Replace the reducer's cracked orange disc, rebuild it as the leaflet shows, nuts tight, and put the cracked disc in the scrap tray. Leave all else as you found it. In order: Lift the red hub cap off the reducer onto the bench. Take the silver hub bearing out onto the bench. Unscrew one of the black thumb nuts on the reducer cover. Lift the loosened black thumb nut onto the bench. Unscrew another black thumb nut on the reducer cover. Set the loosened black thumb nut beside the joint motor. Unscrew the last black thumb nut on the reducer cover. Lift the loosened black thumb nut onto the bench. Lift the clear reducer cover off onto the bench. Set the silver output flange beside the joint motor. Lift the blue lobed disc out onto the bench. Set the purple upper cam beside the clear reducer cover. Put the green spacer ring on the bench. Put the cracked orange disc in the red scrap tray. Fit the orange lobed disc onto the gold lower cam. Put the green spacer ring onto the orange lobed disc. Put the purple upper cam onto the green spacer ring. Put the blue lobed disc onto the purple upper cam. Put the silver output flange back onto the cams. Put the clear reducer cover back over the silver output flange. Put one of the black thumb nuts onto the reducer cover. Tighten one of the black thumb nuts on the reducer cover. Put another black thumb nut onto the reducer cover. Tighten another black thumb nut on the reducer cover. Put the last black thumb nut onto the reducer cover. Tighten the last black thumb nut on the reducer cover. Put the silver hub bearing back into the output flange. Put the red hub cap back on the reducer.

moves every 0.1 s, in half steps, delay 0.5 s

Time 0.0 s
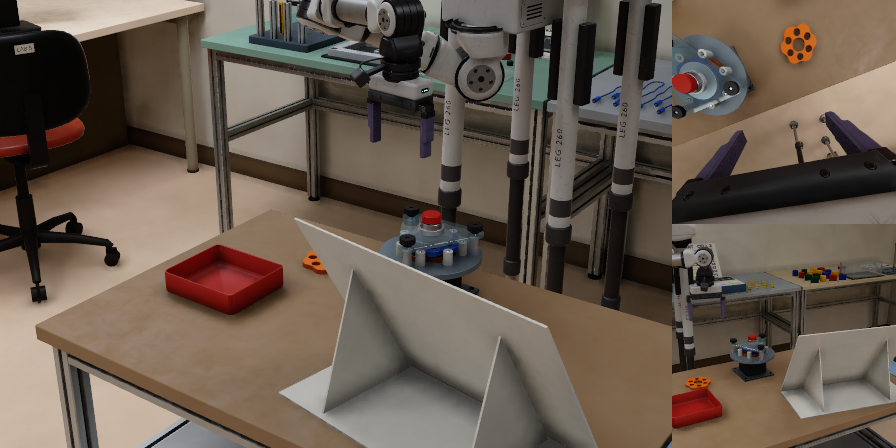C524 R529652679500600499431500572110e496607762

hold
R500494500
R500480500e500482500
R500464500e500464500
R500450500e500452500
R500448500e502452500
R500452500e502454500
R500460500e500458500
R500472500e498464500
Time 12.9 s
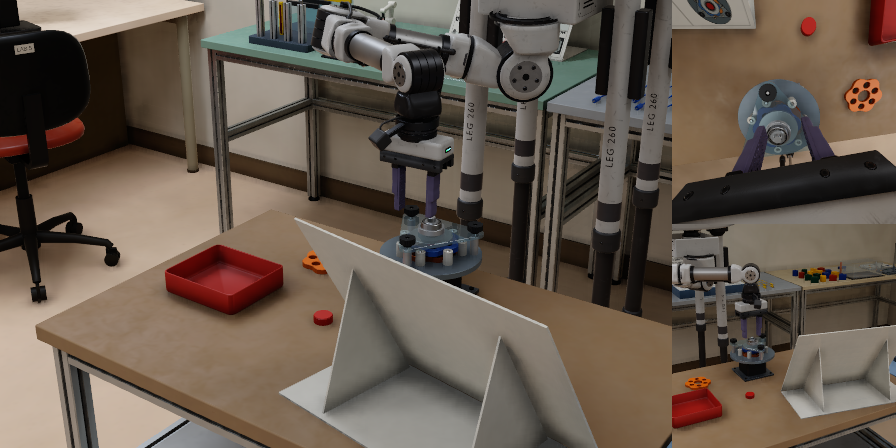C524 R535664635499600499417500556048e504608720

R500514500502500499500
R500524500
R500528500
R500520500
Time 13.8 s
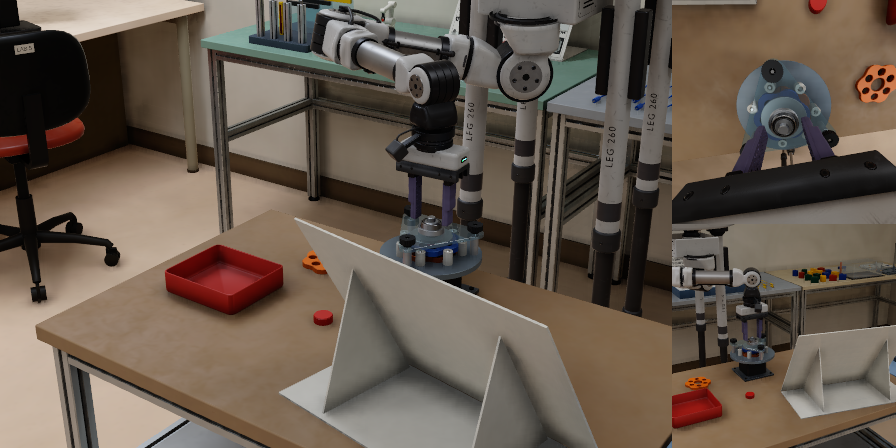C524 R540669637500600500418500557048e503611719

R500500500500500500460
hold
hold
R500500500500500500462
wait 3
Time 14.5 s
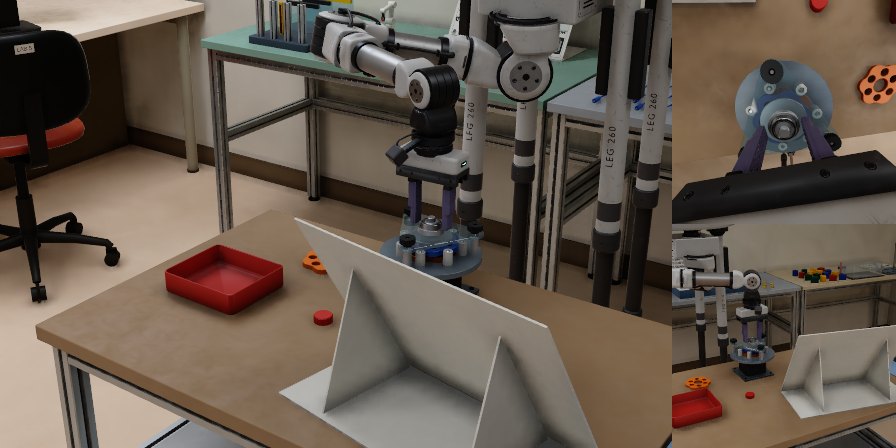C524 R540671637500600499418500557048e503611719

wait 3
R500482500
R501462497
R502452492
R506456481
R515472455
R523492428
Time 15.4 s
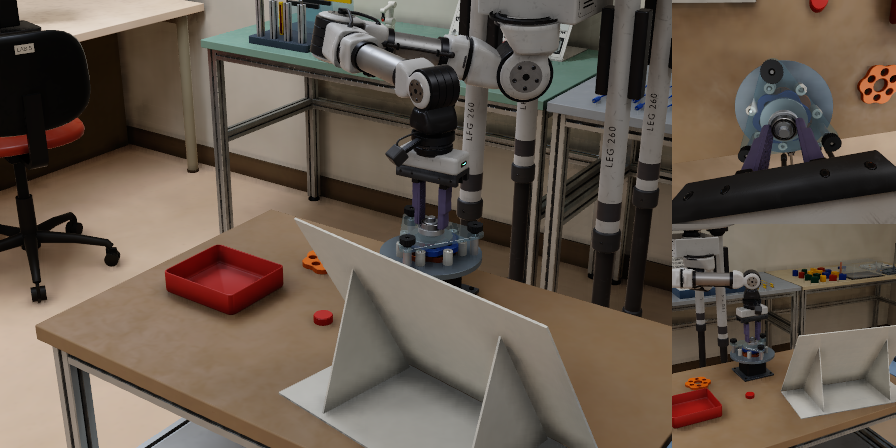C524 R540671637500600499418500557033e503611719

R529516412
R530534406
R530552409
R528566413
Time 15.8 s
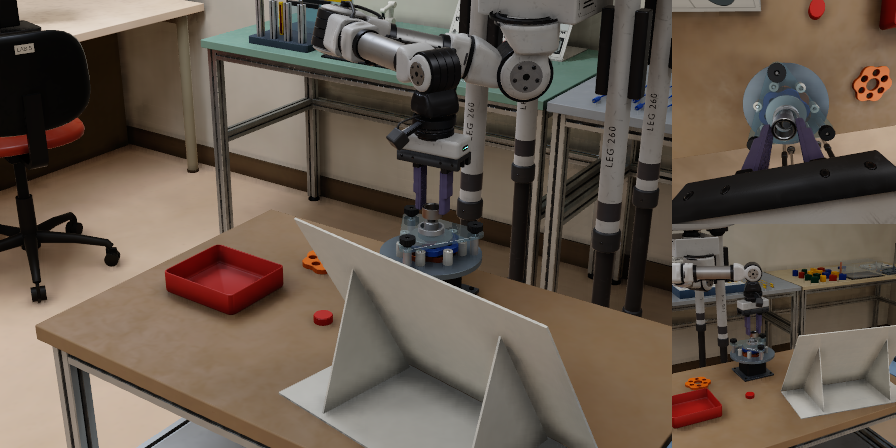C524 R541663635500600499418500557033e504608718

R527574416
R527574416
R529574415
R526574414
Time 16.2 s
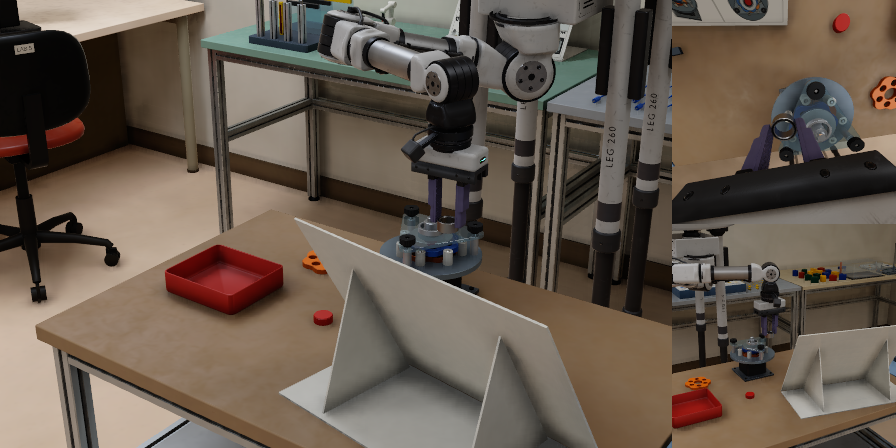C524 R546664619500600500418500557033e508608700

R527574416
R525570420
R521560435
R515548451
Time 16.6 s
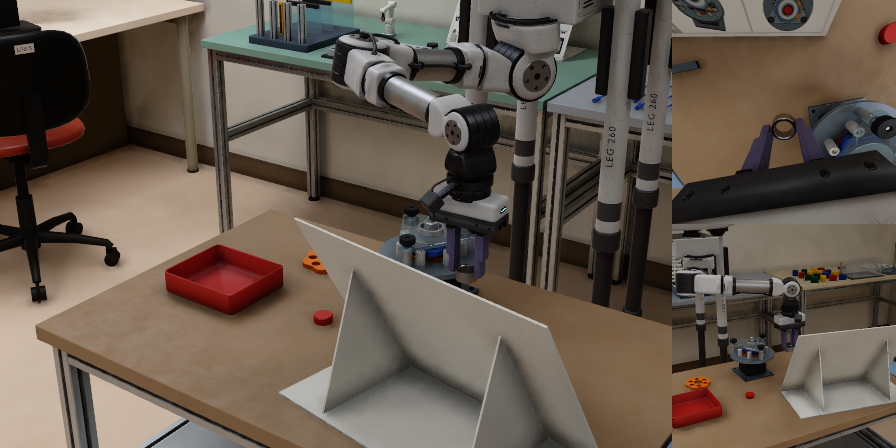C524 R552678601500600500418500557033e514616683

R508536473
R502526489
R499516498
hold
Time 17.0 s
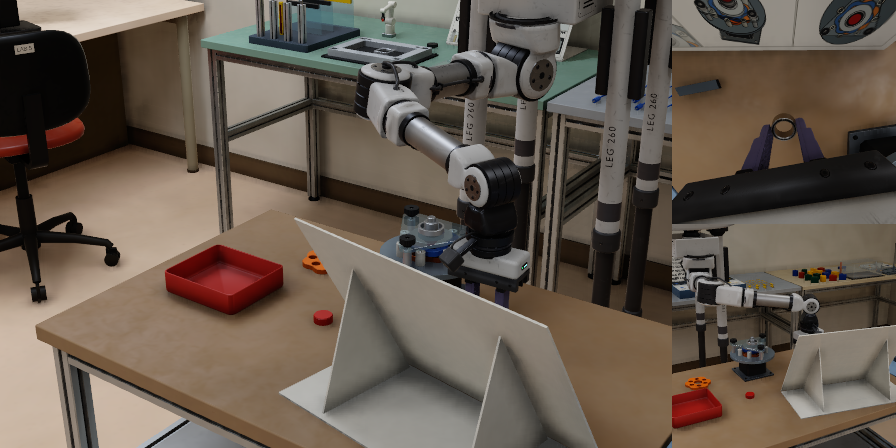C524 R557693584500600500417500557033e524625667

hold
hold
hold
R501500502500500500514
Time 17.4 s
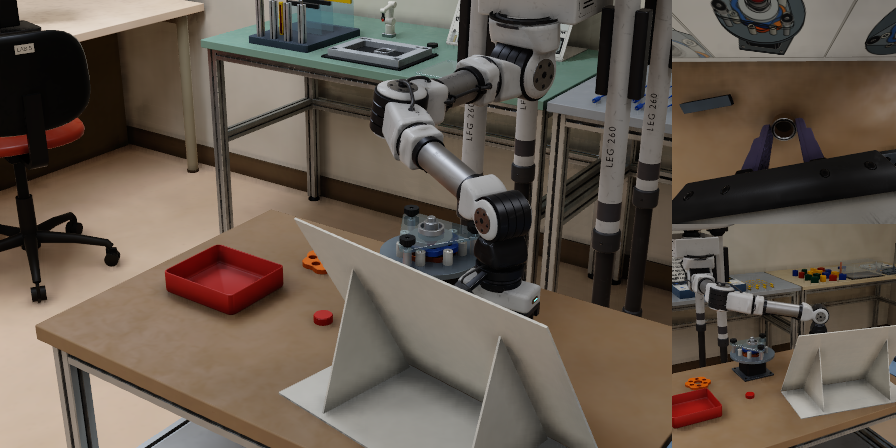C524 R559701578500600500418500557033e529630662

hold
hold
hold
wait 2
R499480498500516500500
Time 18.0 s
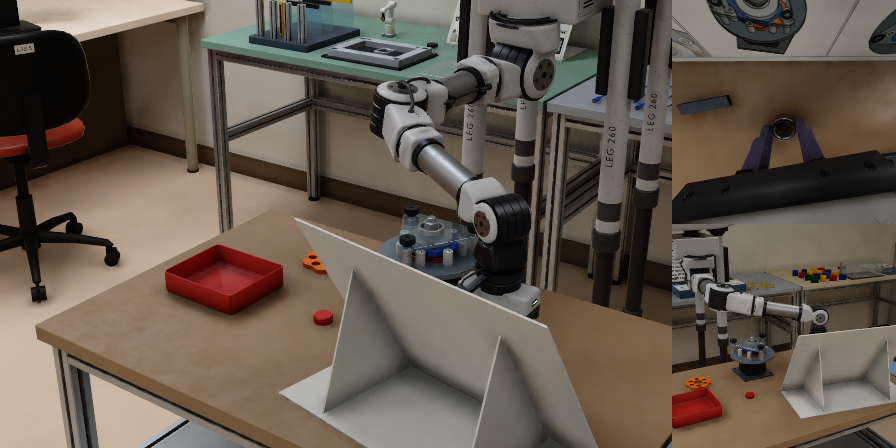C524 R559702578500600500417500556035e529630662

R500458500500538500500
R497436502500568500500
R495430506500594500500
R491430511500610500500
R488436518500616500492
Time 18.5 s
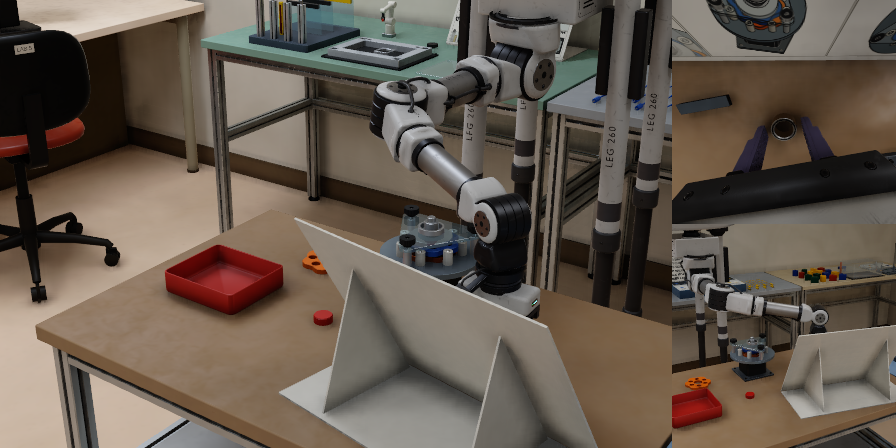C524 R559702578500600500418500557047e529630662

R485446525500616500500
R482456527500616500500
R482466530502616499500
R478470532502616499500
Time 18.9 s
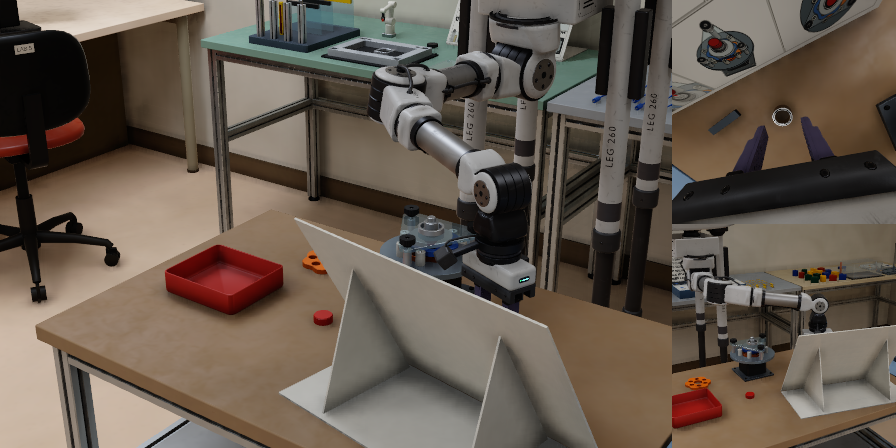C524 R559689579500600499458501591047e528624663

R474474537500616500500
R472478541500616500500
R471480542500616500500
R470482545501616497500
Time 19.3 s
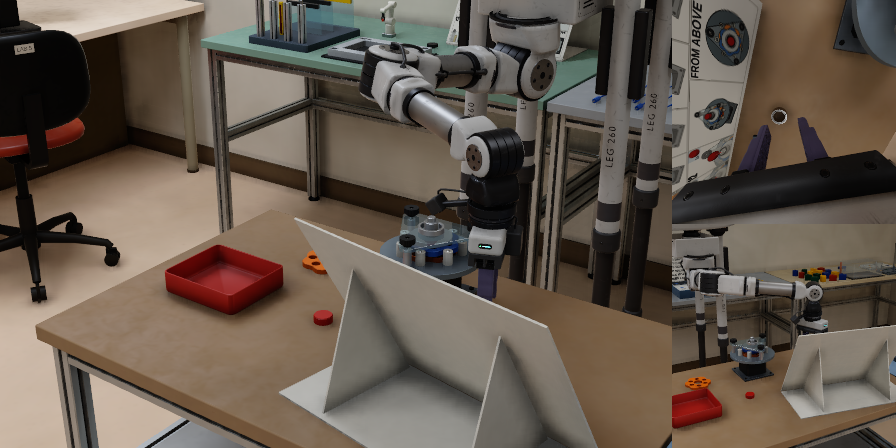C524 R555678584499600499537501593039e525615667

R468482546502616499500
R468484546502616499500
R468482546500616500500e480482548
R468484546500616500500e476496550
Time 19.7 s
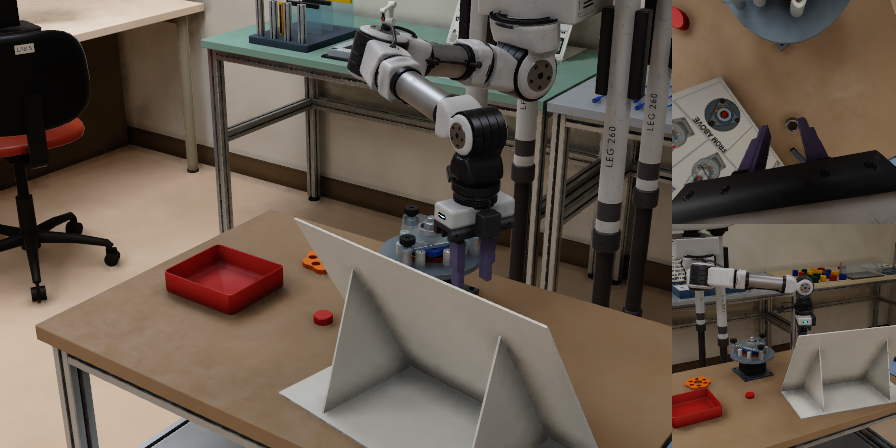C524 R550673591499600499593501537039e520609675

R468484546502616499500e475506549
R468482546502614499500e480500548
R470482548502614499500e484492547
R468484546502616499500e482500548
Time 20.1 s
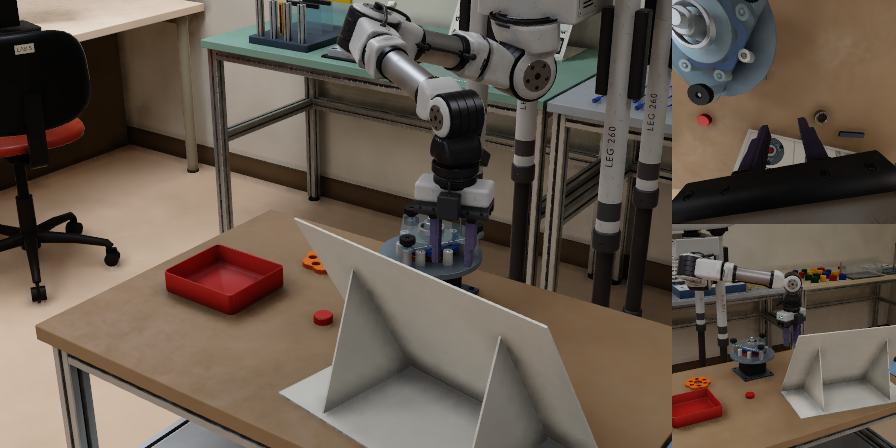C524 R544670600500600499590500457039e517602684

R470488545502614499500e487494548
R472496544503608501500e487498548
R474500537501594502500e487508538
R480504528500574500500e489512530
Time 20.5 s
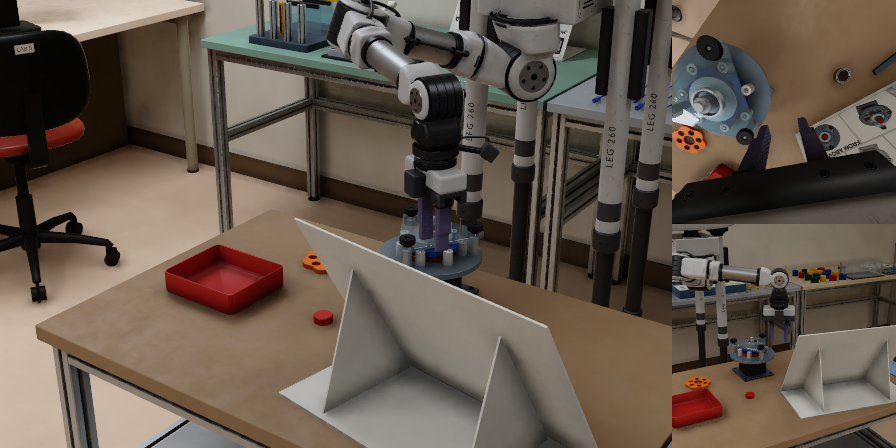C524 R538666610500600499531499405039e512601695

R487516516500544500500
R495524511502520499500
R498520504
hold
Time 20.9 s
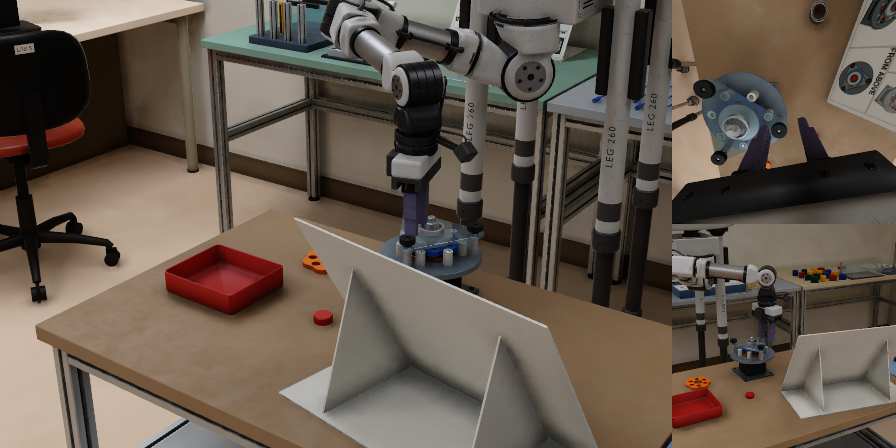C524 R532664619500600499455499411039e509600705

hold
hold
R500512500
R498524501
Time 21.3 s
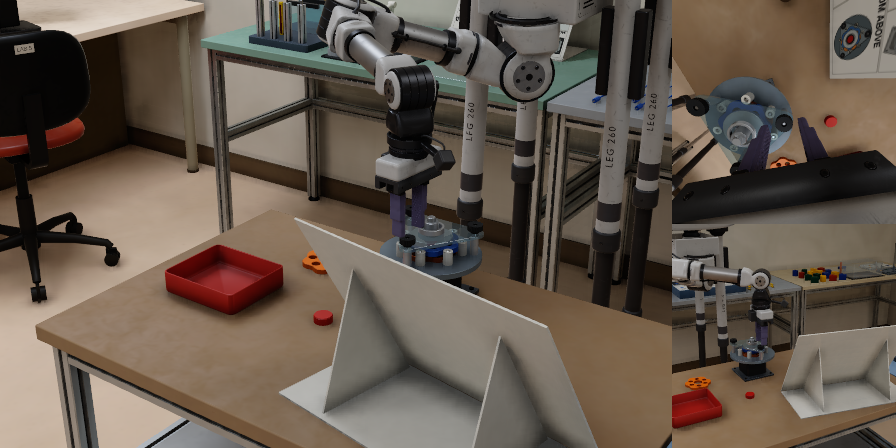C524 R530667622500600500432500427039e507602709

R499526503
R501520502
R500510500
R500504500
hold
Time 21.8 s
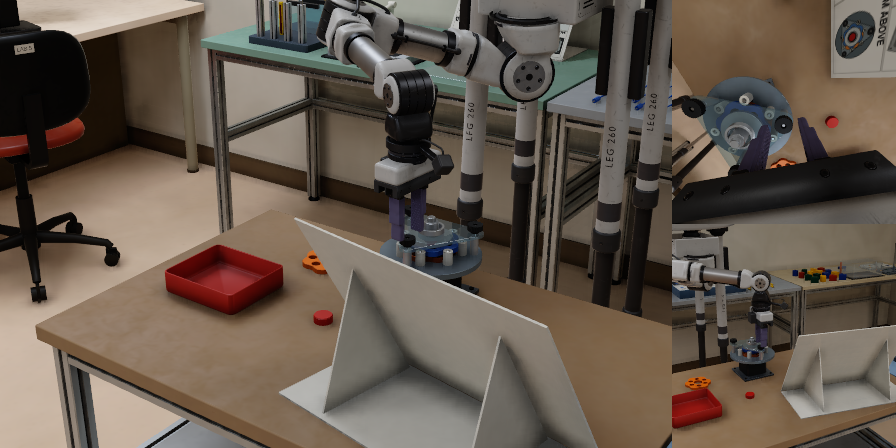C524 R529669622500600500432500426039e507603709

R500500500500500500461
hold
hold
hold
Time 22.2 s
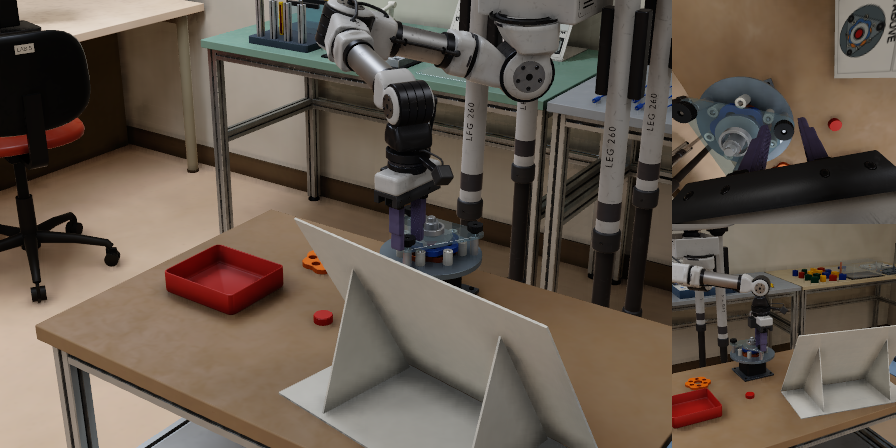C524 R529673623500600500432500426039e506605709

hold
hold
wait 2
R500500500498450501500
R500498500498400501500
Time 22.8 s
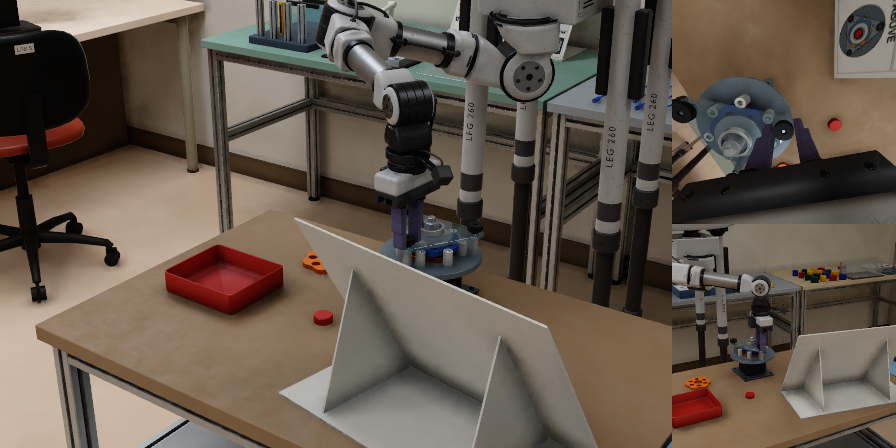C524 R529673623500600500432500426025e506605709

R500498500498374501500
R500498500498372501500
R500498500498372501500
R500498500497372499500
R500498500497372499500
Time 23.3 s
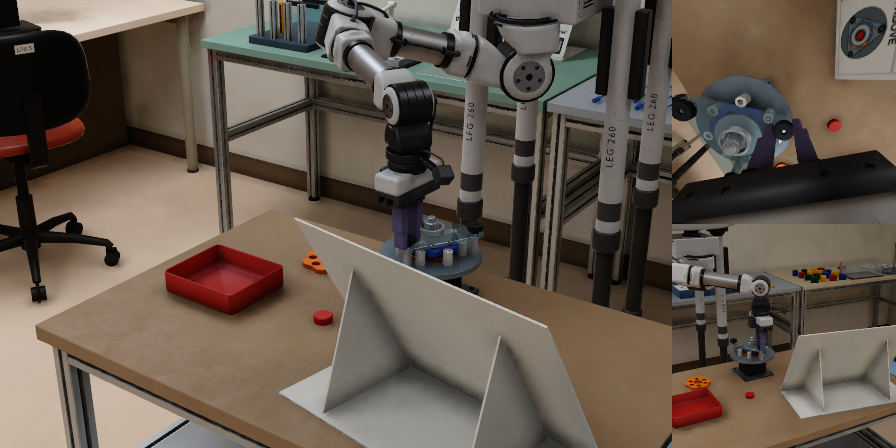C524 R529673623500600500441500419024e506605709

R500498500499372498500
R500498500499372498500
R500498500499372498500
R500496500499372498500
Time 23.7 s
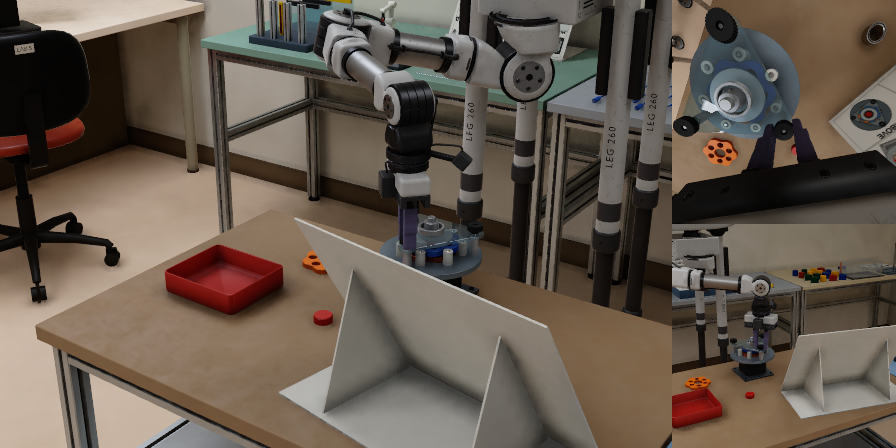C524 R529673623500600500525500403024e505610709

R500496500499374498500e496526501
R500496500499374498500
R500496500499372498500
R500496500499372498500
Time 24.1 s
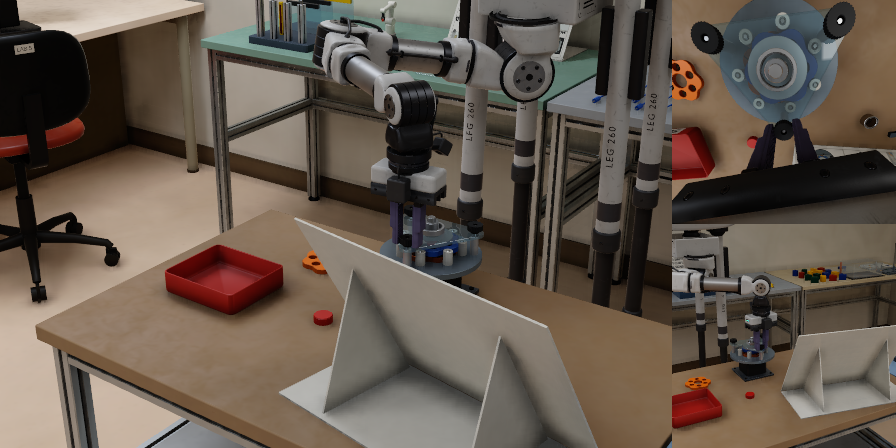C524 R529673623499600500592501460024e504614709

R500496500500372500500
R500496500500372500500
R500496500500372500500
R500496500500372500500
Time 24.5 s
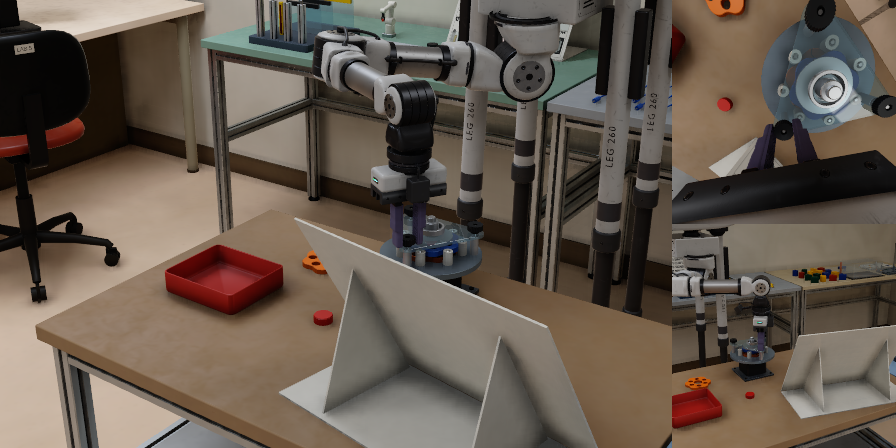C524 R529673623499600500589501546024e503618709

R500496500500372500500
R500494500500372500500
R500494500500372500500
R500494500500372500500
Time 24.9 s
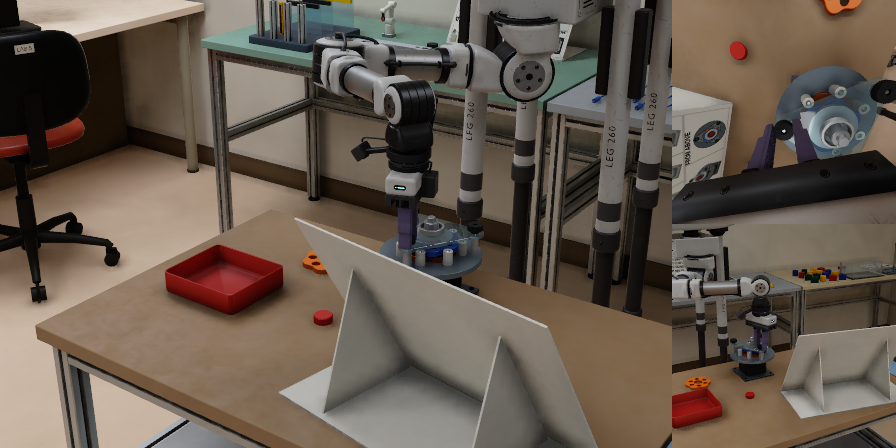C524 R529673623500600499519501598024e503621709

R500494500500380500500
R500494500500422500500
hold
hold
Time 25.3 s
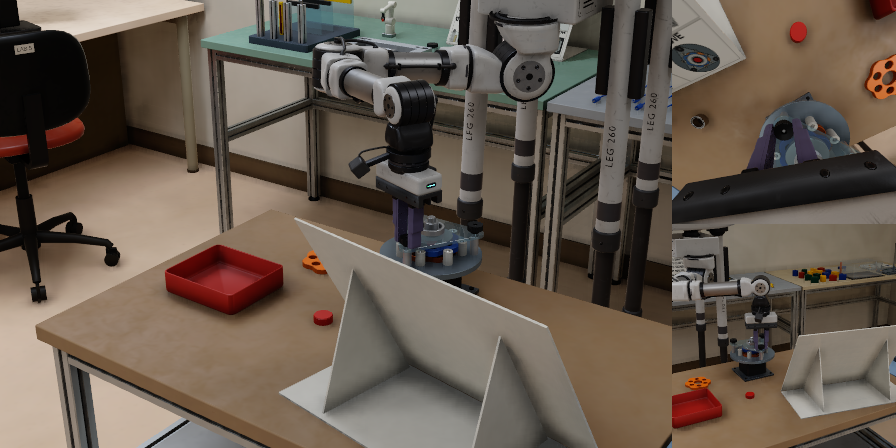C524 R529673623500600500435500576024e503623708

hold
R500500500
hold
hold
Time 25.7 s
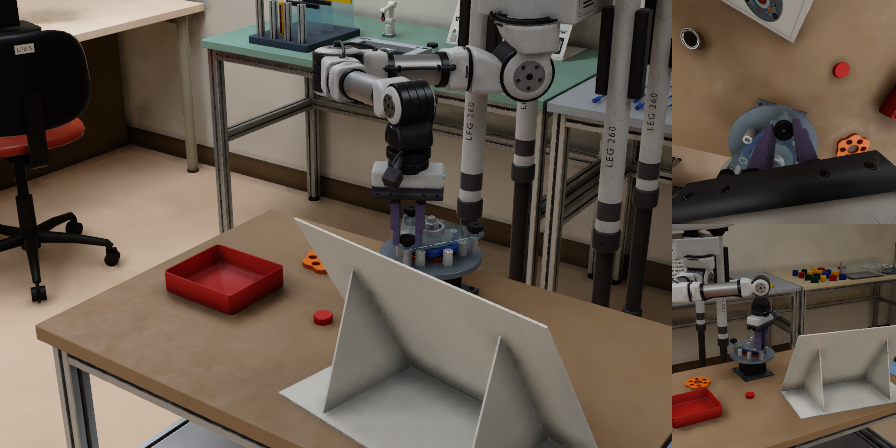C524 R529673623500600500400500509024e503624708

hold
R500500500500500500510
R500500500500500500508
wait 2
R500498500500518500500
R500496500500564500500
R500496500500606500500
R500498500500624500500
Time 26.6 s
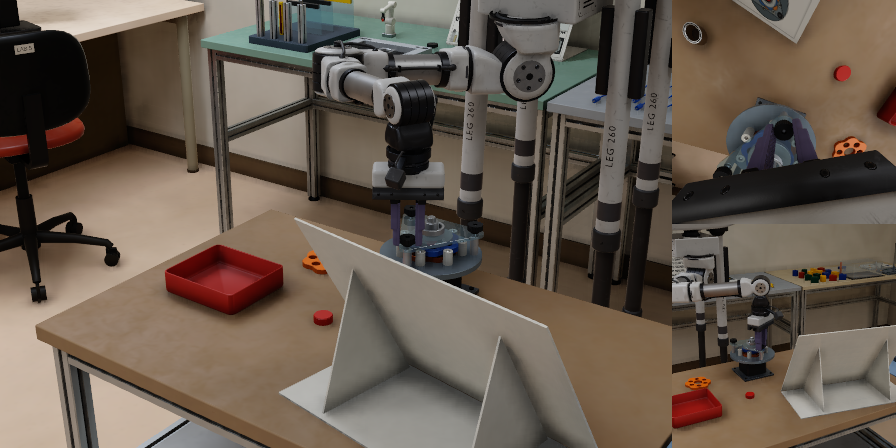C524 R529673623500600500400500507025e503625708

R500500500500626500500
R498500501500628500500
R498500501500628500500e499494506
R500500500500628500500
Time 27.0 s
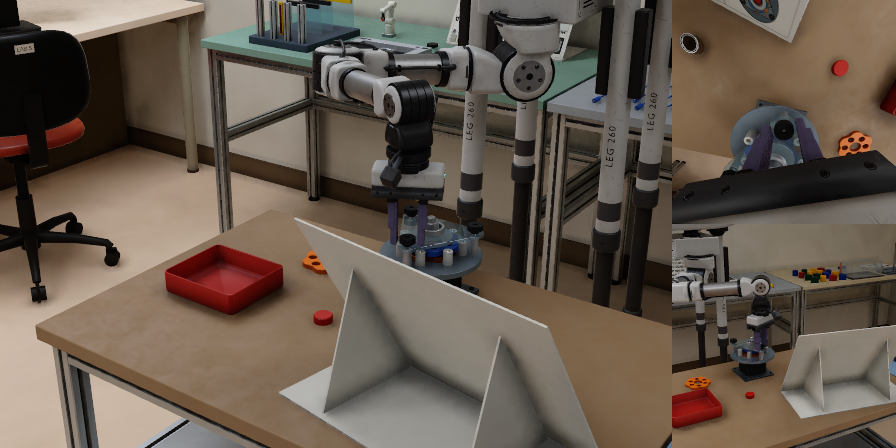C524 R529672623500600500403500525032e503624708

R500502500500628500500
R500502500500628500500
R501500502500628500500
R500500500500626500500
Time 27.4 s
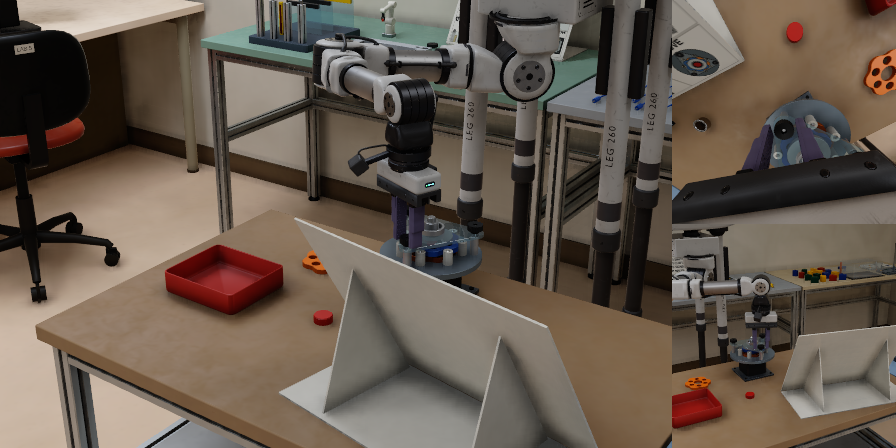C524 R529672623500600500458500591032e503621708

R500500500500626500500
R500500500500628500500e501492502
R500500500500628500500
R500500500500628500500
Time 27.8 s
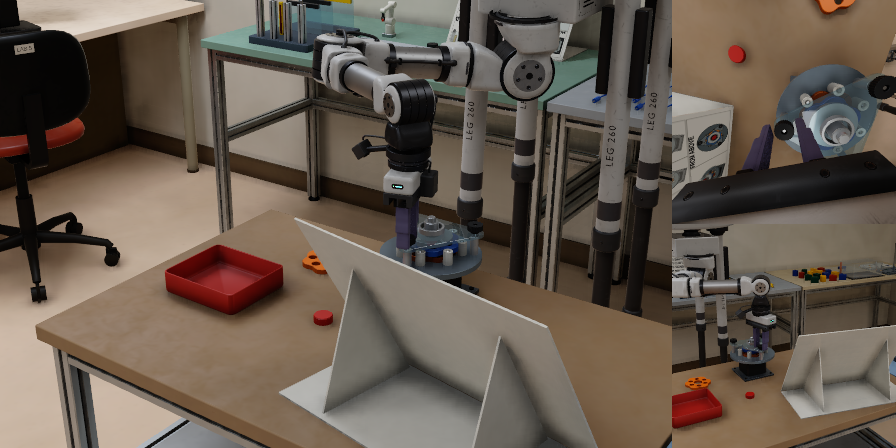C524 R529672623500600500545500589032e503619709

R500500500500628500500
R500500500500628500500
R500500500500628500500
R500500500500628500500
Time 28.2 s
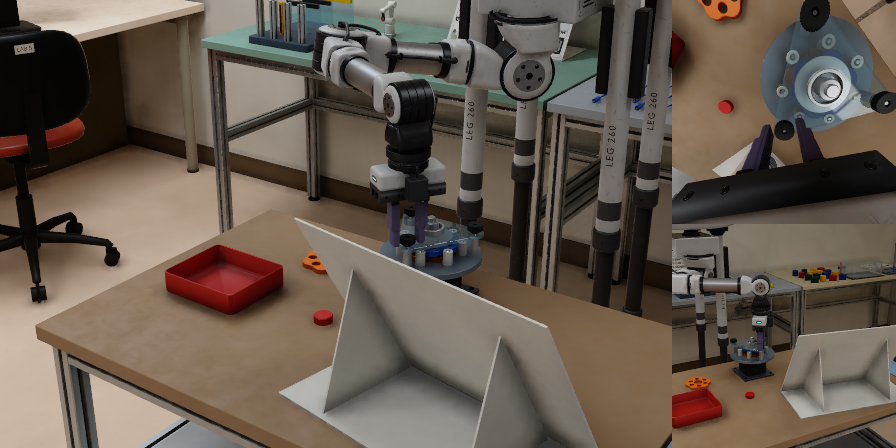C524 R529672623500600500598500521032e504615709

R500500500500626500500
R501502502500626500500
R500500500500628500500e506478498
R500500500502628499500
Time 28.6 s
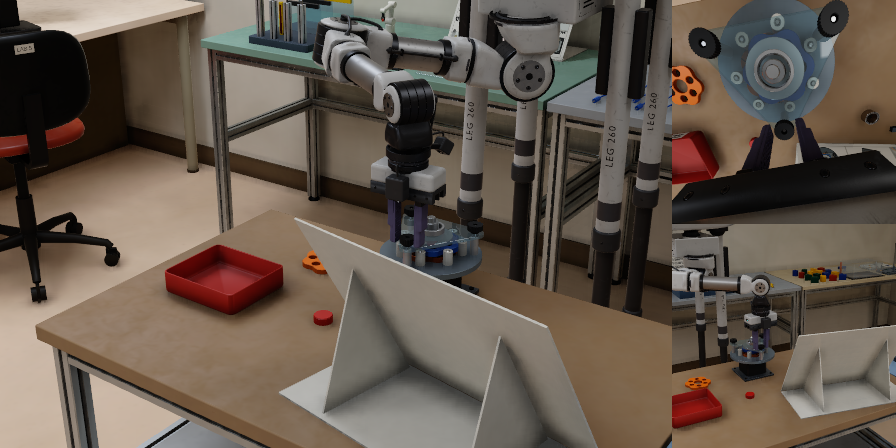C524 R529672623500600500577500436032e504612709

R500500500502610499468
R500500500500564500500
hold
hold
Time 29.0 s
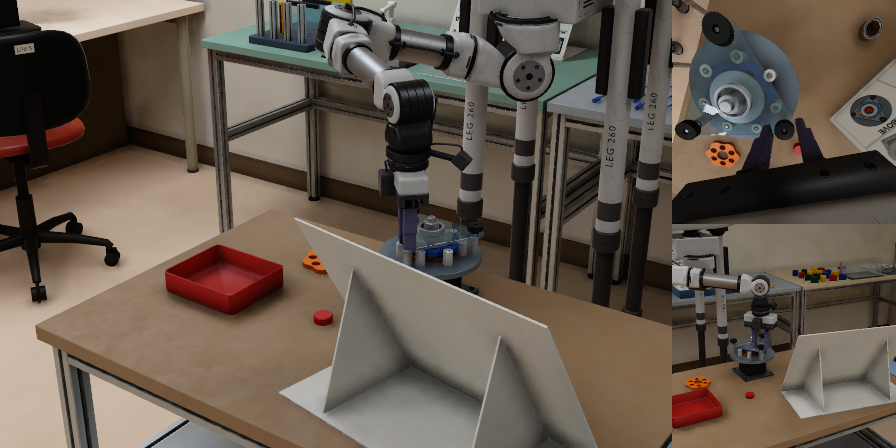C524 R529672623500600499499499400032e506606710

hold
hold
hold
hold
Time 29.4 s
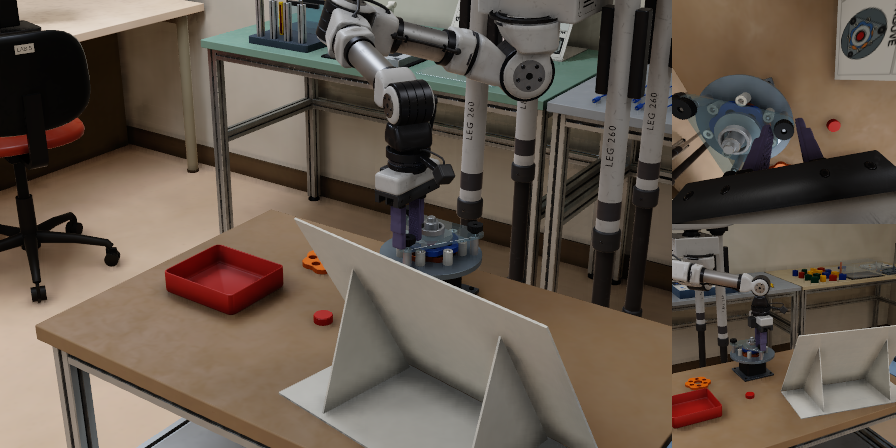C524 R529672623500600500433500426032e507602709

R500500500500450500500
R500500500500400500500
R500500500500374500500
R500500500500374500500
R501498502500372500500
R501498502500372500500e493530500
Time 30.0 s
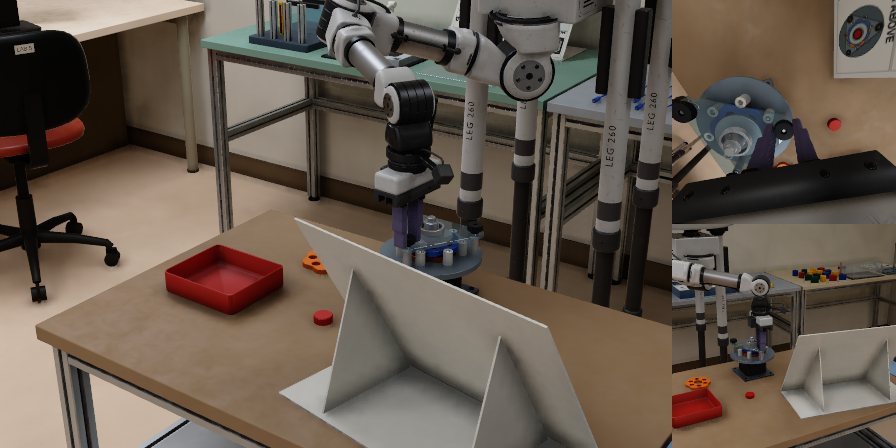C524 R529672623500600499432499426024e507602709

R501498502500372500500
R501498502500372500500
R501498502500372500500
R501498502500372500500
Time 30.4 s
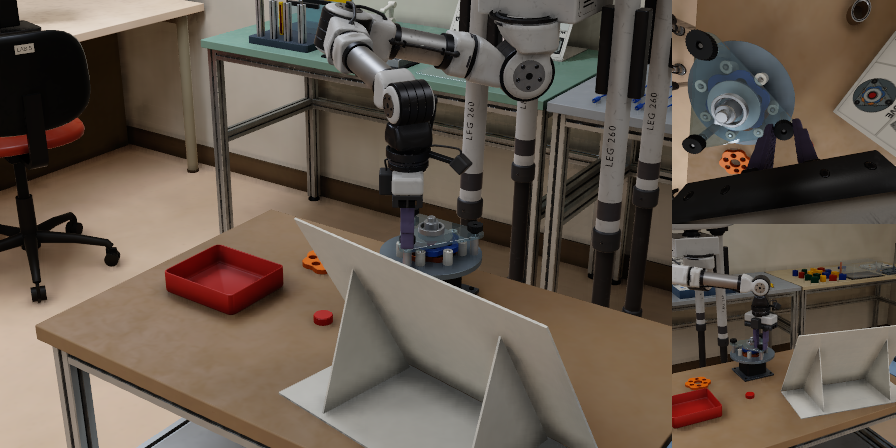C524 R529672623500600500503500400024e506607709

R501498502500372500500
R499498503500372500500
R499498503499372498500
R499496503499372498500
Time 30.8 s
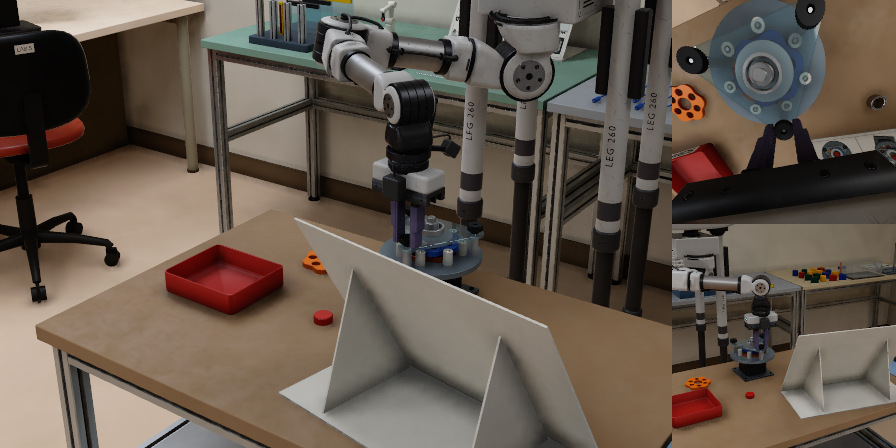C524 R529672623500600500580500440024e504612709

R499496503500372500500
R498496501500372500500
R498496501500374500500
R498496501500374500500
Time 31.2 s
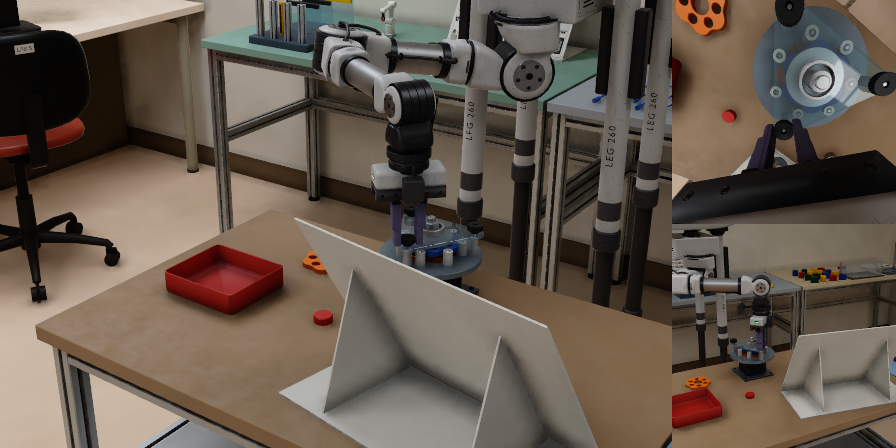C524 R529672622499600500597501525024e504616709

R498496501500372500500
R498496501500372500500
R498496501500372500500
R498496501500372500500
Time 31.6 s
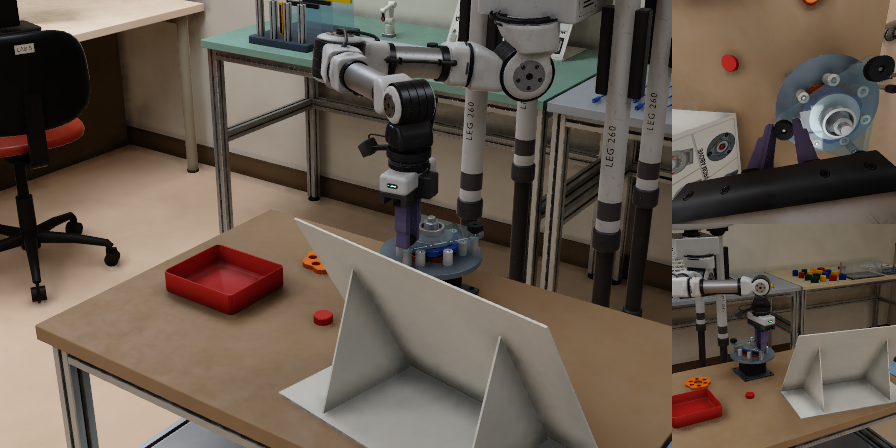C524 R529672623500600500540500592024e503619709

R500496500500372500500
R500494500500380500500e498516501
R500494500499422498500
hold
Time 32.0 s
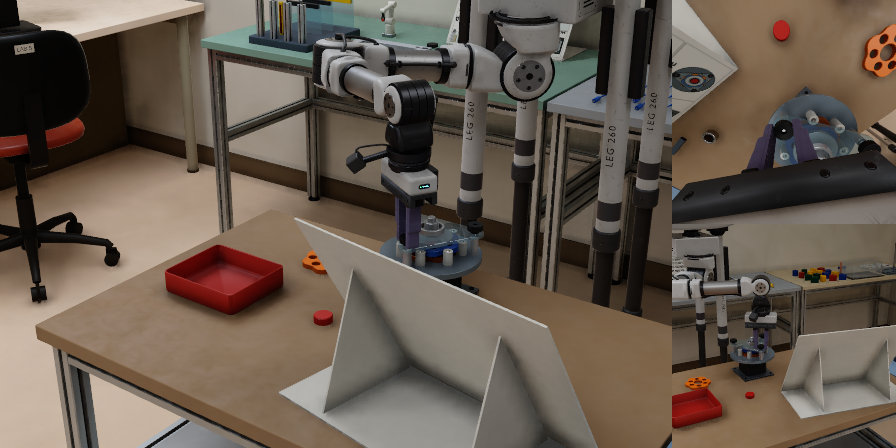C524 R529672623500600500454500589024e503621708

hold
R500496500500500500500
R500500500
hold
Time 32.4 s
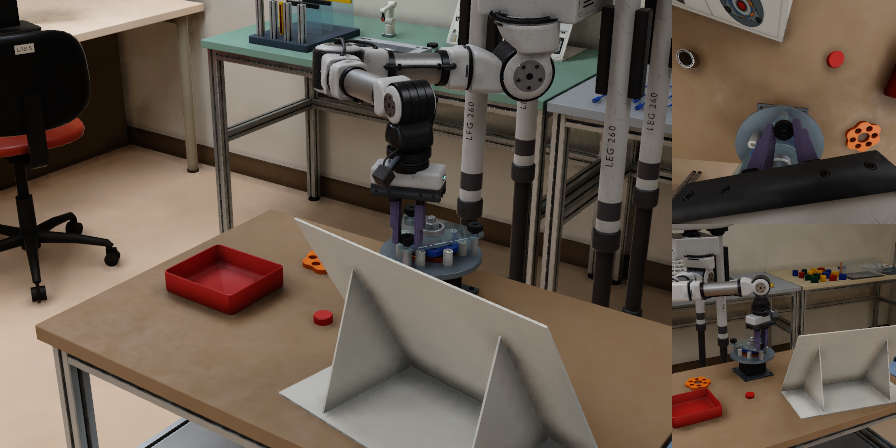C524 R529672623500600500402500521024e503624708

hold
hold
R500500500500500500510
R500500500500500500508
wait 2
R500500500500504500500
R500498500500540500500
